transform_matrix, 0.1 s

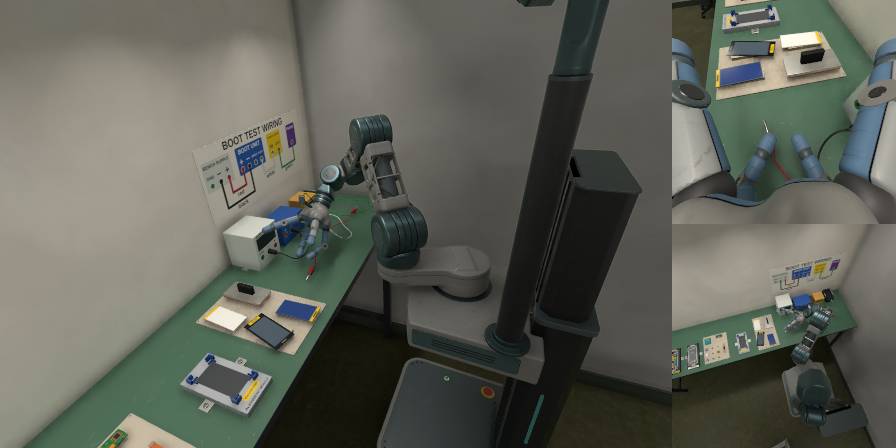R 522 63 73, 9 76 -64, 61 -55 -57, 135, tips 0 -126 136, 126 0 136, 0 28 158, -28 0 158. Base. Camera 6 752 635, 42 -76 -49, -89 -44 -9
matrix: 0.787 0.609 0.092 0.522 0.338 -0.552 0.762 0.063 0.515 -0.569 -0.641 0.073; gripper: 0.135; thumb: 0.000 -0.126 0.136; index: 0.126 0.000 0.136; middle: 0.000 0.028 0.158; ring: -0.028 0.000 0.158
base: 0.000 0.000 0.000

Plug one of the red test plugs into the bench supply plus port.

matrix: 0.687 0.724 -0.064 0.506 0.487 -0.392 0.780 0.064 0.540 -0.567 -0.622 0.063; index: 0.126 0.000 0.135
